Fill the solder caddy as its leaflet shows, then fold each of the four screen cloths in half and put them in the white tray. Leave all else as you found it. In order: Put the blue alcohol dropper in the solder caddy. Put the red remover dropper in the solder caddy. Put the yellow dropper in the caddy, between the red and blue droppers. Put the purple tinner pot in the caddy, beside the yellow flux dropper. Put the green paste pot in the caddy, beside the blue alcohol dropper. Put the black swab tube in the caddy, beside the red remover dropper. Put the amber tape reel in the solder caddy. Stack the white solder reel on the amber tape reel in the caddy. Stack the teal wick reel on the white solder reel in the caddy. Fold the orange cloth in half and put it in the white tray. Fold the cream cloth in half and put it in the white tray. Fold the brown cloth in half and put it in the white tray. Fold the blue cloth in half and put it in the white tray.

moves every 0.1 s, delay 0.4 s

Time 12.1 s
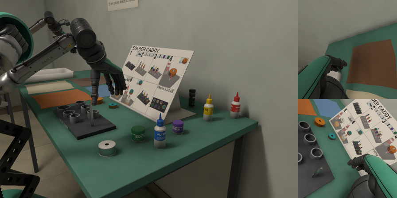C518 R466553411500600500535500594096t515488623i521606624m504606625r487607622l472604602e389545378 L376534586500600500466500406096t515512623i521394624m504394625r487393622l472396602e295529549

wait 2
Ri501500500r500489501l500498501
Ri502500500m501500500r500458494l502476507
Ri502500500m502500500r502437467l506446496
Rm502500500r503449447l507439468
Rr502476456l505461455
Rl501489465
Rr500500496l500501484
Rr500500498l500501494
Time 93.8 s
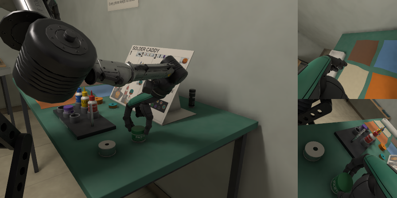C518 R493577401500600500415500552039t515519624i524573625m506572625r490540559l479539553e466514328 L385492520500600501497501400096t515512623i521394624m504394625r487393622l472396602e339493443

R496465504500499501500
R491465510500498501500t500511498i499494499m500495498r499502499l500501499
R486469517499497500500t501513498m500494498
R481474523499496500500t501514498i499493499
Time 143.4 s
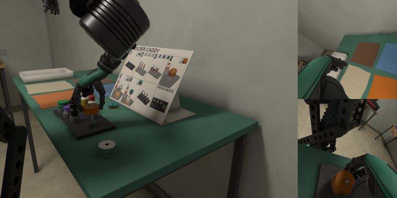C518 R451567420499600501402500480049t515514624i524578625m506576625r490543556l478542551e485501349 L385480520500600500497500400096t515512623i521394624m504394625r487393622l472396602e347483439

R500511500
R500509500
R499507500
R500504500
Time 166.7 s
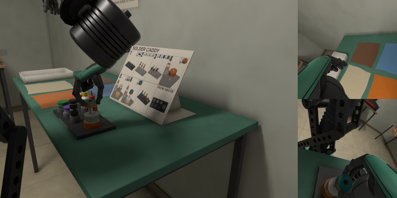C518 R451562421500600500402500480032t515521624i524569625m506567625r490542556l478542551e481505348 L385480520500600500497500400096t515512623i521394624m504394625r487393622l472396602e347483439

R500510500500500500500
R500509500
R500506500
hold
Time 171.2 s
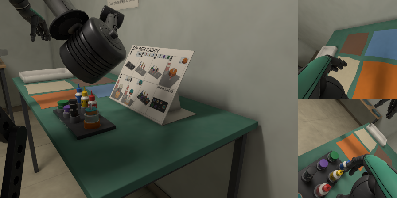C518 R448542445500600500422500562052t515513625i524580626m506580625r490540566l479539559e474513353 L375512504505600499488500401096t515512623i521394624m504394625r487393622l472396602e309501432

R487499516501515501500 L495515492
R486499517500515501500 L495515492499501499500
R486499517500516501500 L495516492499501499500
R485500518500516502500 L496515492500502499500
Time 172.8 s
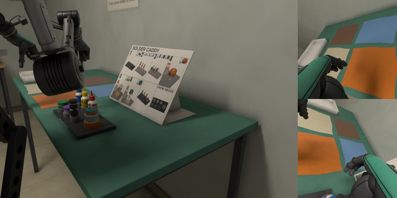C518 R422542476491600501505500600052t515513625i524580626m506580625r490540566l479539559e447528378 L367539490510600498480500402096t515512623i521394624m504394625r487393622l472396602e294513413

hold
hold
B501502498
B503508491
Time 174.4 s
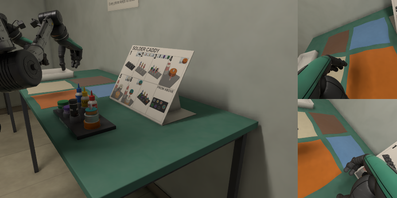C518 R413542483490599505540500592052t515513625i524580626m506580625r490540566l479539559e417527381 L366541506509599496454500411096t515512623i521394624m504394625r487393622l472396602e275513448

B528559434
B526556438
B524551443
B521545449
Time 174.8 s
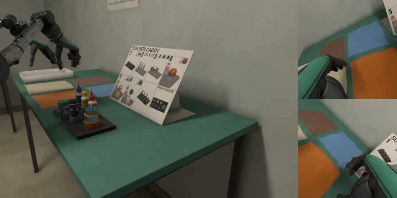C518 R409542488492599506558500581052t515513625i524580626m506580625r490540566l479539559e392527387 L368541521508599494436500423096t515512623i521394624m504394625r487393622l472396602e268513482

B517538457
R502500498500500500500 B514531465
B510523474
B506515484
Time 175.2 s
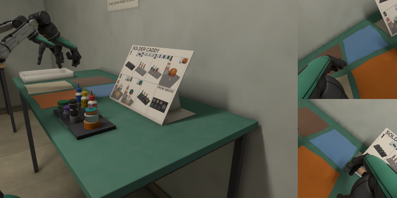C518 R407542494493599508573500568052t515513625i524580626m506580625r490540566l479539559e368527399 L373541534507599492422500437096t515512623i521394624m504394625r487393622l472396602e268513520

hold
hold
hold
hold
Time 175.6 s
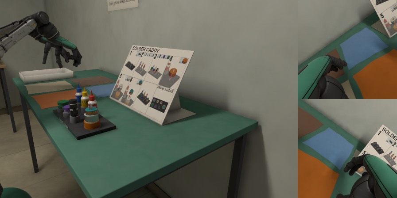C518 R407542496494599508578500562052t515513625i524580626m506580625r490540566l479539559e361527404 L376542538506599491418500443096t515512623i521394624m504394625r487393622l472396602e270513532

hold
hold
Rt500499500i500502500
Rt500494501i499508501m500504501r500500503l500500501
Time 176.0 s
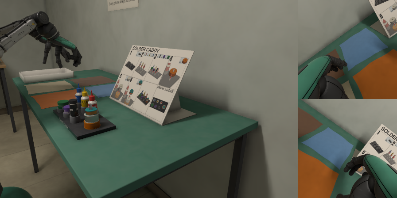C518 R408542495494599508579500562052t515513625i524580626m506580625r490540566l479539559e360527405 L377541538506599492417500444096t515512623i521394624m504394625r487393622l472396602e270513533

Rt500485501i498515501m499513502r499501525l501498514
Rt500479499i498521499m499521501r497526550l499509538
Rt500481497i498515498m498521499r497555551l494540547
Ri499510497r499557530l492567526
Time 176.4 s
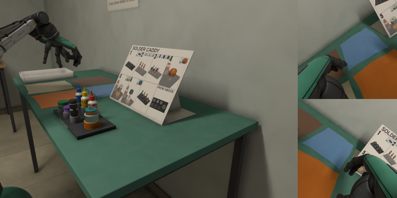C518 R407542496494599508579500562055t515512625i524583626m506581625r490540566l479539560e360527405 L376541538506599491417500444096t515512623i521394624m504394625r487393622l472396602e270513533

Ri499504499r500538506l493555505
Rt500498500r501519498l500523495
Rr500510498l500507497
Rr500506499l500504498
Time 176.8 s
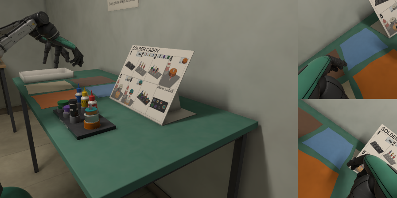C518 R407542495494599508579500562096t515491624i522603625m505603626r487577622l476561607e360527405 L376541538506599491417500444096t515512623i521394624m504394625r487393622l472396602e270513533

hold
hold
R500501500t500505501i500491501m500494500r500494500l500493503 L500501500t500495501i500505501m500506500r500506500l500504502
R500504500t500511501i500486501m500489500r500489500l501491505 L500504499t500489501i500511501m500511500r500511500l500508504
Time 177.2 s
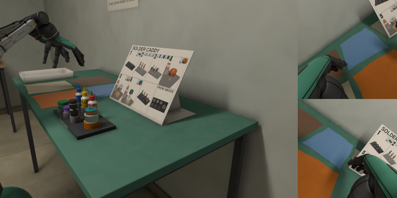C518 R407542495494599508579500562096t515487623i521606624m504606625r488605622l473599605e360527405 L376541538506599491417500444096t515512623i521394624m504394625r487393622l472396602e270513533

R499508500t500512501i500486501m500488500r500488500 L499508499t500489501i500512501m500512500r500512500l500508504
R498512500t500513500i500488500m500488500r500488500l500495502 L499511499t500487500i500512500m500512500r500512500
R498516499t500512500i500488500m500488500r500488500l500493503 L498515499t500488500i500511500m500512500r500512500l501506503
R498519499t500513500i500490500m500488500r500488500l500491502 L498519498t500488500i500511500m500512500r500512500l501510503
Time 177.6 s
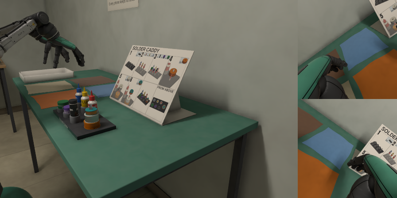C518 R407543495494599508579500562090t515493624i521597625m504600625r488601622l472598605e360527405 L376542538506599491417500444092t515507624i521400625m504399625r488399622l472400604e270514533

R497522500t500506500i500495500m500495500r500495500l500491501 L498522499t500496500i500501500m500501500r500506500l500509502
R497523500501500499500t500504500i500498500m500495500r500495500 L498522498501500499500t501485499i500506500m500503500r500505500l500509501
R498524500i500498500m500499500l500496500 L498523498t500497500i500504500m500504500r500503500l500503500
R498524499t500512499i500493499m500496499 L498523498t500498500i500504500m500505500l500503500
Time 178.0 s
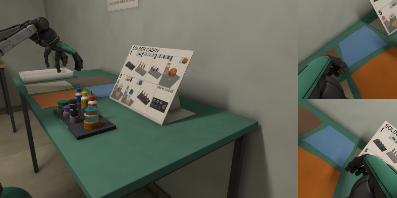C518 R407548495494599508579500562063t515507624i521583625m504587625r488587622l472591608e358528403 L376547538506599491417500444065t515493624i521414626m504413625r488413622l472407608e269514532

R497523499t500501500i500499500m500499500 L498523498500499499500t500497500i500503500m500502500
R497523500t500509499i500496499m500496499 L498522498t499501500i500501500m500501500
R498524500t500496500i500504500m500500501 L498522498m500501500
R498524500501500499500 L498523498i500499500
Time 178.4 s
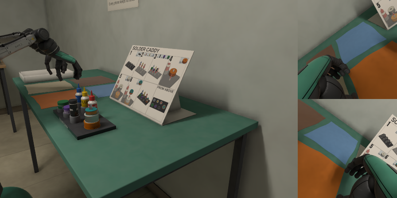C518 R406560495494599509578499562050t515515624i521578625m504581625r488580622l472582609e355528400 L375558537507599492417501444050t516484624i521420626m504419625r488420622l473417609e266517529

R497522500 L499522498t500502500
R497520499 L498520499
R498517499 L498517499
R499514500 L499513499
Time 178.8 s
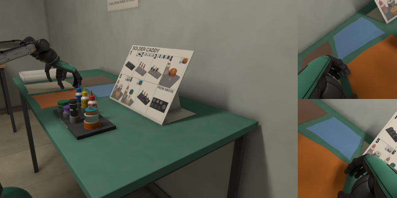C518 R405570495495599509578498562047t515517624i521578625m504579625r488580622l472582609e352528398 L374568536508599492418502443049t515485624i521421626m504420625r488420622l472418609e265519526

R499509500 L500508499501500499500
R500505500 L500505500
R500502500
hold
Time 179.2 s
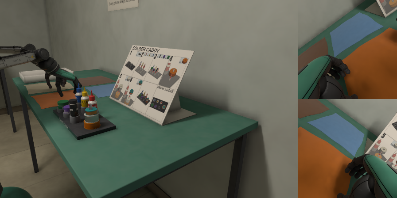C518 R404577495495599510578498562050t515515624i521579625m504580626r488580622l472582609e351528398 L374575536507599492418502443050t515486624i521421626m504420625r488420622l472418609e265520524

hold
R500501500500499500500 L499501500
R500504499 L499503499
R499507499 L500507500
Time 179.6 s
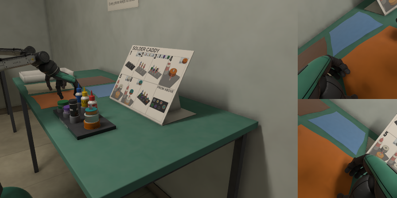C518 R404579495495599510578498562050t515515624i521579625m504580626r488580622l472582609e350528398 L374577536508599493418503443050t515486624i521421626m504420625r488420622l472418609e264520523

R498510500 L500510500500499500500
R498511500 L500510500e502500500
R499510500500500499500 L499510499
R499508499 L499507500
R499505500 L499505499
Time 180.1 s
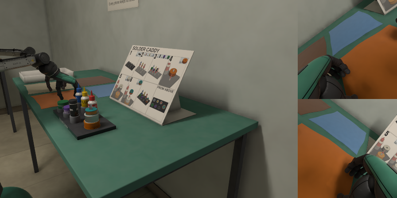C518 R403581494495599510578498563050t515515624i521579625m504580626r488580622l472582609e350528398 L374579536508599493418503443050t515486624i521421626m504420625r488420622l472418609e265521523

L500504500500500501500
Rt500499501 L500504500
hold
Rt501499501
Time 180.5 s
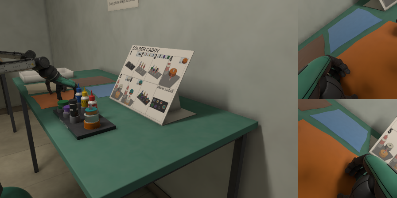C518 R403584494496599510578497563050t515515624i521579625m504580626r488580622l472582609e350528398 L374583536509599493418503442050t515486624i521421626m504420625r488420622l472418609e265521523

Rt501502500i500498500m500496499r500497500l500498500 Lt500497500i500503500m500503500r500503500l500502500
Rt501505500i500495500m500494499r500495500l500495500 L499503500t500495500i500505500m500505500r500505500l500504500
R500503500r500495500 L499502500i500505500r500505500l500505500
Ri500496500m500495500r500495500l500495500 Li500506500m500505500r500505500l500505500
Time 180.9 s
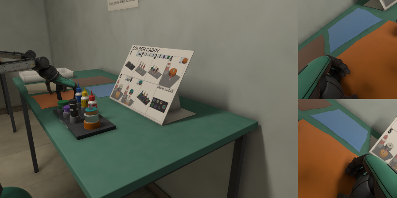C518 R403584494496599509578497563050t514515624i521579625m504580626r488580622l472582609e350528398 L374583536508599493418503442051t515486624i521421626m504421625r488420622l472418609e266521523

Rt500505500i500496500m500496500r500495500l500495500 Lt500495500i500506500m500505500r500505500l500505500
Ri500496500m500496500r500495500l500495500 Li500506500m500505500r500505500l500505500
Ri500496500m500496500r500495500l500495500 Lt500495500i500506500m500505500r500505500l500505500
Rt501501500i500496500m500496500r500495500l500495500 Lt500495500i500506500m500505500r500505500l500505500
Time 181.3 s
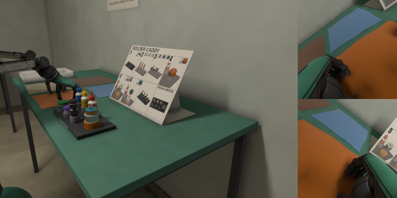C518 R403584494496599509578498563043t515516624i521575625m504574625r488575622l472577609e350528398 L373583535508599493418502442045t515484624i521425626m504423625r488425622l472423609e265521523

Ri500496500m500496500r500495500l500495500 Lt500495500i500506500m500506500r500505500l500505500
Ri500496500m500496500r500495500l500495500 Lt500494500i500506500r500505500l500505500
Ri500496500m500496500r500495500l500495500 Lt500494500i500506500m500501500r500505500l500505500
Ri500496500m500496500r500495500l500494500 Lt500494500i500506500m500500499r500505500l500506500
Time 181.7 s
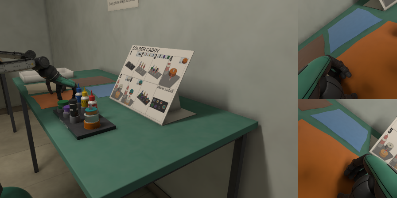C518 R403584494496599509578498563038t514516625i521570625m504569625r488569622l472571609e350528398 L374583535508599493418503442037t515482625i521433626m504426626r488431622l472429609e265521523

Ri500496500m500496500r500495500l501494500 Lt500494499i500507499r500505500l500506500
Ri500496500m500496500r500495500l501494500 Lt500494500i500507500r500505500l500506500
Ri500496500m500496500r500495500l500494500 Lt500494500i500506500r500505500l500506500
R500503500i500496500m500496500r500495500l500495500 Lt500494500i500506500m500501500r500505500l501506500
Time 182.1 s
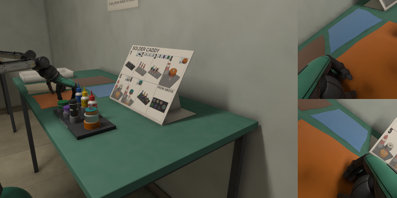C518 R403584494496599509578498563034t514515624i521565625m504564625r488563622l472564609e350528399 L374582536508599493418503442027t515476625i521440626m504427626r488437622l472435609e265521523

Ri500496500m500496500r500495500l500495500 Lt500492499i500506498r500505500l501506500
R500502500i500496500m500496500r500495500l500494500 L500502501t501491498i500505498m500502500r500500499l500498500
R500501500i500496500m500496500r500494500l500494500 L501501501t502477493i499509496m500506499r500499500l500497500
Ri500495500m500495500r500494500 Lt504468486i498512494m500510497r500499500l500497500
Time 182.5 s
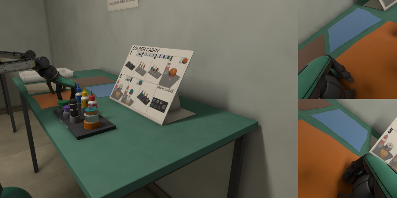C518 R403584494496599509578498563029t514516624i521560625m504559625r488557622l472557609e350528398 L373582535508599493418502442021t515472625i521448626m504426625r488443622l472443609e265521523

Ri500495500m500495500 Lt505467484i498514492m500511497
Ri500495500m500495500 L499500500t506470485i498515492m500508498r500502500l500502500
Ri500495499m500495500 Lt503509504i500498501m500497502
Ri500495499m500495500 Lt504512507m500500503r500505500l500506500
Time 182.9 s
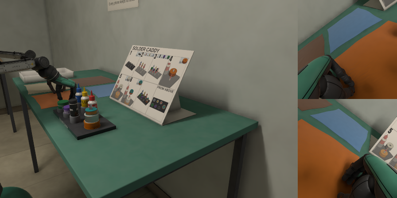C518 R403584494496599509578498563024t515516624i521556625m504555625r488551622l472551610e350528398 L374583535508599493418502442009t515465624i521456623m504427625r488445621l472444609e265521523

Rt501520497i500494498m500497498 Lt504509506r500505500l500506500
Rt502533492i499488495m501493496 Lt505503503m500503501r500505500l500505500
Rt504541485i498483491m501490494 Lt505502503m500505500r500504500
Rt499499502i500503501m500500501 Lt505501503
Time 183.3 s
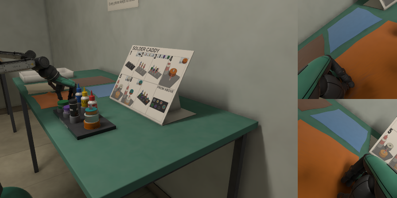C518 R403584494496599510578497563018t515516625i521549625m504550626r488547622l472549609e350528398 L373583535508599493418502442000t510453620i521456623m504435624r488447622l472445610e265521523

Rt500498503 Lt504501502m500505500
R500498500t500499503 L500500500t504500501m500505500
R500496500t500504501 L499497500m500506500
R500493500t500500501i501511501m499515501r500512500l500512500 L499494499t504511501i500489502m500505499r501494498l500491500
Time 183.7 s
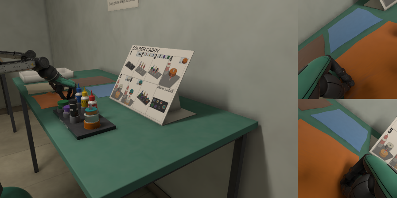C518 R403585494496599509578497563000t515537621i521545624m505544623r488547622l472549609e350528398 L374582536508599493418503442000t511453622i521455624m504437625r487452622l472450610e265521523

R500491500499500500500t500493500i500517501m500519501r500515500l500518500 L498491499501500500500t505517501i500485501m500497499r499482502l500485500
R500492500498500500500t500487500i500519501m500523502r500519501l500520500 L498491498t504522501i500484500m500492499r499481500l500481500
Rt500483500i499516500m500518500r500516500l501514500 L499495499501500501500t502521501i500480499m500485500r500481500l500482500
R500498500t500482500i500519500m500513499r500516500l500516500 Lt500519500i500479500m500487500r501484499l500487500
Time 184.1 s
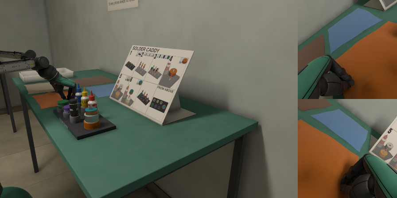C518 R403584494496599509578497563000t515536624i521548625m504546625r488547622l472549609e349528398 L373582535508599493418502442000t510452623i522453625m504441626r488453622l472451610e265521523

Rt500482500i500519500m500515499r500518499l499520500 Lt500518500i500479500m500485500r501482500l500483500
Rt500482500i500520500m500517500r500522499l500520498 Lt500518500i500481500m500483500r500485501l500482499
Rt500482500i500518500m500520500r500520500l501516495 Lt500518500i500482500m500481501r500483500l501482497
Rt501482499i500516500m500520500r500517500l502510496 Lt500518500i500483500m500479500r500484499l501485495
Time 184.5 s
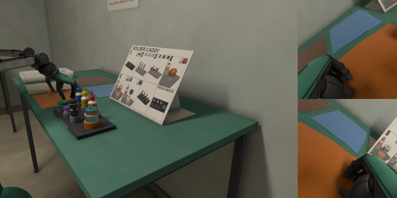C518 R403581494496600508578498563034t515522625i521569626m504572626r488569622l472571610e350528398 L373579535507600495418503442029t515476625i521432625m504432625r487431621l472428610e264520523

Rt501485498i500511499m500516500r500513500l500512494 Lt501517498i499487499m500480499r500480499l500488494
Ri500508498 Lr500486500l499491495
Rr500506499 Li500495499
Lm500498500
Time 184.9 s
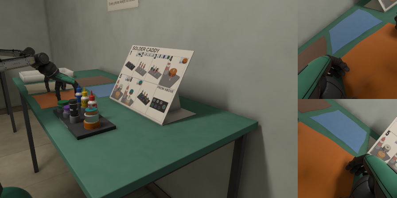C518 R403581494496600508578498563080t515499625i521595626m504594626r488594622l473594608e350528398 L373579535507600495418502442075t515498625i521407626m504410626r488410622l472407608e264520523

R500500500r500502500
hold
hold
hold
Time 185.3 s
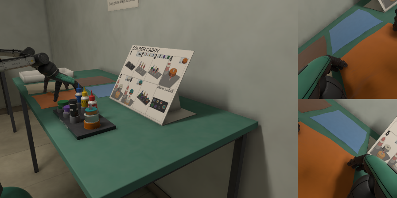C518 R403581494496600508578498563096t515488623i521605624m504606626r488605622l472603603e350528398 L373579535507600495418502442096t515512623i521395624m504394625r488393622l471396602e264520523

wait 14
R500501500 L500501500
R500502500 L500502500
R500504500 L500504499
R500506500 L500506499
R500506501e505499498 L500507500
R500506501e508499497 L500506500
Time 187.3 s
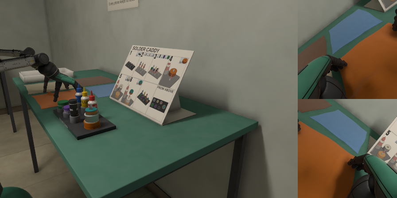C518 R403581494496600508578498563096t515487623i521606624m504606626r488607622l472603603e350528398 L373579535507600495418502442096t515512623i521394624m504393625r488393622l471396602e264520523

R500505500 L500504500
R500503500 L500503500
hold
hold
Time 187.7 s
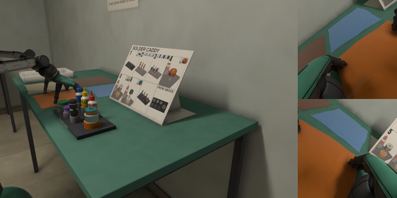C518 R403584494496600508578498563096t515488623i521606624m504606626r488607622l472603603e352528398 L373582535507600495418502442096t515512623i521394624m504393625r488393622l471396602e265521522

R500501500m500500499
Rt500502501i500498501m500498500r500498500l499500500 L500501500t500498500i500502500m500502500r500502500l501501501
Rm500498500 Lt499498501m500503500
Rt500503501i500497501m500497500r500498500l500499501 Lt499496501i500503501m500505500r500503500l501502502
Rt500506502i500494502m500498500r500494500l500497502 Lt499495502i500501501m500506501l500502501
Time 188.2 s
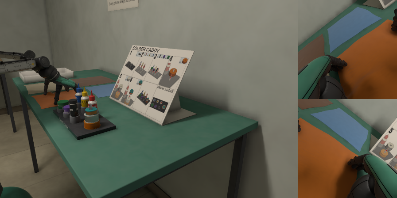C518 R403585494496600508578498563096t515487623i521606624m504606625r488607622l472603603e352528398 L373583535507600495418503442096t515512623i521394624m504394625r488393622l471396602e265521522

R500501500t500515504i500490503m500496501r500493500
Rt500524504i500487502m500494501l500497502 Lt500495501
Rt500527504i499488502m500493501 Lt500495501i500502500m500505500r500502500l500499500
R501502500t500525502i500490500m500492500r500498500l500499501 Lt500490502i500503501m500502500r500505500l500503502
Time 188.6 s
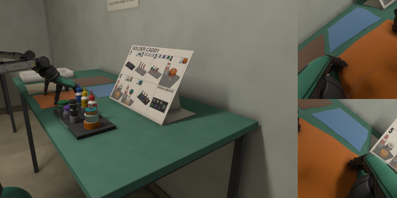C518 R403585494496600508578498563096t515488623i521603625m504605625r488604622l472602604e352528398 L373583535507600495418502442096t515511623i521397625m504396625r488396622l472398603e265521522

Rt500519502r500497500l500498501 Lt500482503i500507502m500505500r500506500l500505503
Rt500513501i500499499m500497500r500497500 Lt500480503i500508502m500505501r500505500
Rt500509500i500503499r500497500l500498501 Lt500482502i500508502
Rt500506500i500504499 Lt501477500i499508501m500506500
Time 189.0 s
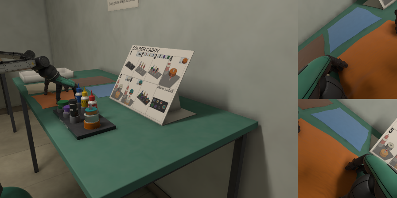C518 R402585494495600507578499563078t515501626i521589628m504600626r488598622l472598606e352528398 L373583535507600495418503442094t515508624i521399626m504399625r488398622l472397603e265521522

Rt500505500r500498500l500498501 Lt501480500
Rt500507500m500499500r500498500l500498501 Lt501477499i500507500m500505500r500501500l500501501
Rt500508500i500499500m500499500r500498500 Lt501477498i500506499m500505500r500503500l500503501
Rt500512500i500497500m500498500r500498500 Li500505499
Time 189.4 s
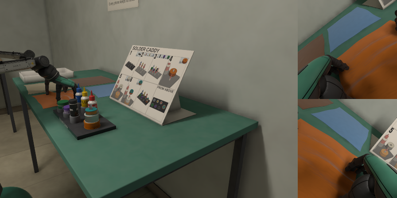C518 R402584494495600507578499563074t515503626i521587627m504596626r488594622l472595607e352528398 L372582534506600494418502442076t515496626i521409628m504403626r488404622l472403606e265521522

Rt500521500i500492500m500495500l500499500 Lt501483498i500503499m500504500r500504500l500502501
Rt501526499i500490500m500493500r500498500l500498501 Lt501491497i500502498m500505499r500507500l500503501
Rt501531497i500489499m500492499r500497500 Lt501491497i500507498m500511499r500512500l500508501
Rt501526496i500492498m500492499r500495500l500495501 Li500508498m500514499r500515500l500513501
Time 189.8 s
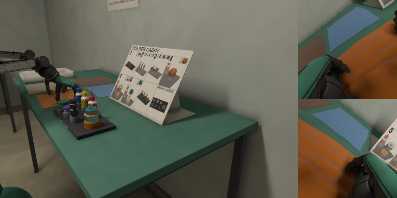C518 R402584494495600507578499563074t515502626i521587627m504595626r488592622l472593608e352528398 L372582534506600494418501442055t515483626i520418627m504409626r488406622l473408608e265521522

Rt500516496m500493499r500491500l501491501 Lt500499499i500505499m500510500r500514500l500513500
Rt499492499i500506500m500494500l500494500 Lt499503501m500507500r500510500l500509500
Rt498479501i500513501m500501501r500501500l500502500 Lr500506500l500505500
Rt499482501i500505500m500497501r500498500l500499500 Lt499503501i501499500
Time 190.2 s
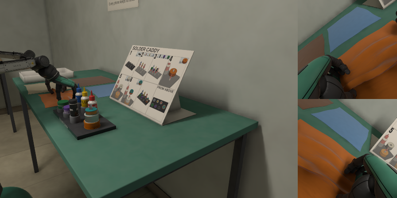C518 R402584494495600507578500563050t516516626i521576626m504588625r488589622l472591609e352528398 L373583535507600495418502443040t516474623i520423626m504416625r488416622l473415610e265521522

Rt499479500i500506500m499504501r500504500l500503500 Lt499507501i501495501m500499501r499496500l500497500
Rt499475498i500508500m499508500r500507500l501503499 Lt499516501i500489501m500492501r499487500l500488500
Rt499477498m499510500 Lt499521500i500486500m500488500r500483500l500485499
Rt499482498m500509500 Lt500521500i500489500m500487500r500486500l501489499
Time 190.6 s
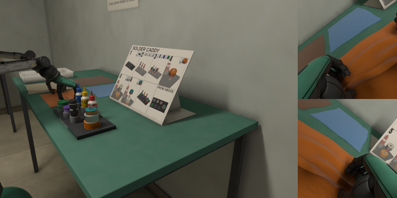C518 R403585495496600508578498563049t516518624i521582626m504583625r488584622l472587609e352528398 L373583535507600495418503443035t516474624i520426625m504422625r488428622l473426610e265521522

Rm500508500l500501500 Lt500519500m499490500
Rt500507502i500498500m500499500r500496500l499499501 L499502500500500500500t500516499
Rt501521503i500494500m500496500r500493500l499496501 Lt500513499m500499500l500498499
Rt501532502i500489500m500492500 Lt500510499m500501500l499497499
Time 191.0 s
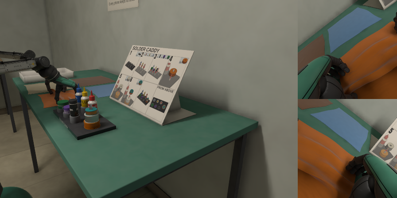C518 R403585494496600508578498563082t515492623i521590626m504588625r488590622l473589609e352528398 L373583535507600495418503442061t515488624i521412625m504412625r487412622l473412609e265521522

Rt502536500i500487500m500491500 Lt500503500i500499500m501500500r500501500l499499500
Rt501528499i500491500r500497500l500498499 L500502500t500490501i500502500m500502500r500504500l500503501
Rt501518498i500496499m500495499r500494500l500495500 Lt500479501i500507500m500505500l500504501
Rt500488499i500514500m500511501r500507500l501506499 Lt501469499i499512500m500508500
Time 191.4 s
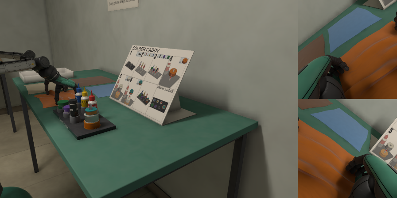C518 R403585494496600508578498563071t515499624i521585626m504586625r488585622l472586610e352528398 L373583535507600495418503442078t515502624i521410626m504408625r487410622l473409608e265521522

Rt499482499m500512501
Rt499480499 Lt501479498i500506499m500506499r500504500l500503500
Rt499483499m500505500l500502499 Li500505499m500508499r500509500l500509500
Rt499487499l500502499 Lt500494499r500511500l500511500
